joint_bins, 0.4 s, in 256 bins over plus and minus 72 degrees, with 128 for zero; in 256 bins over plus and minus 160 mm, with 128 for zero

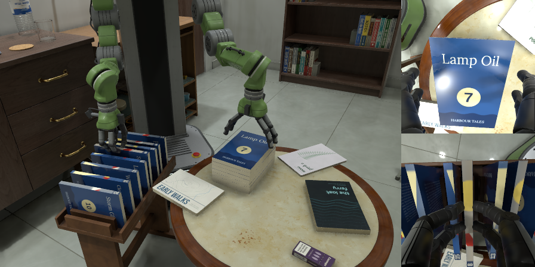R joints 8 -13 36 77 136 125 -17, 449 -252 557, 0 0 -100, -81 59 0, 7, tips 18 -11 146, 18 13 146, -18 13 146, -18 -11 145. L joints 0 23 21 53 42 -119 -100, 594 192 583, -1 -3 -100, 77 63 -3, 126, tips 19 84 141, 18 -83 141, -18 -83 141, -18 83 142. Torso joints 505. Base. Camera 1478 -254 1150, -83 26 -49, 31 95 -4

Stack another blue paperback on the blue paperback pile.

128 121 150 129 108 156 108 0 128 128 128 128 128 128 128 128 128 128 128 128 131 127 141 119 162 106 146 255 128 127 128 128 128 128 128 128 128 128 128 128 128 128 128 128
